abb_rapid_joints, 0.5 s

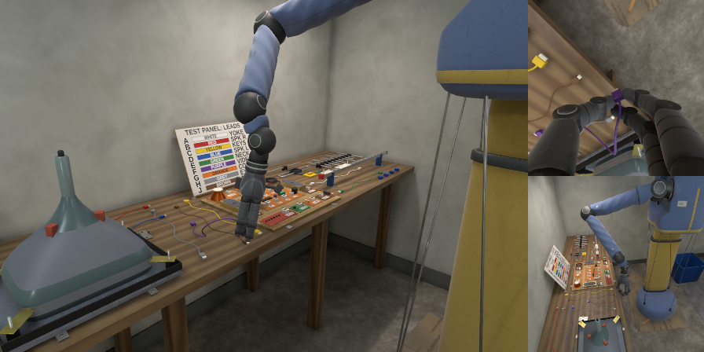R joints 28 77 -73 116 -42 -37 57, 470 -514 807, 20 -6 -98, 58 81 7, 0, tips 0 -12 176, 15 17 179, -15 2 175. Torso joints 921. Base. Camera 960 195 1232, -59 -75 -29, -78 62 0
MoveAbsJ [27.9,76.8,-72.7,115.6,-42.3,-36.7,57.2], vmax, fine, tool0;
g_MoveTo 0.0;
Set_thumb [0.0,-12.1,175.5];
Set_index [15.2,17.2,178.7];
Set_middle [-15.2,1.7,174.9];
Set_torso [921.4];
Set_base [0.0,0.0,0.0];

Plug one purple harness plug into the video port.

MoveAbsJ [32.2,89.0,-67.0,114.9,-47.8,-9.0,41.5], vmax, fine, tool0;
Set_thumb [0.0,-2.2,171.5];
Set_index [15.2,2.5,173.5];
Set_middle [-15.2,-0.4,174.0];
Set_base [0.1,-0.1,0.0];
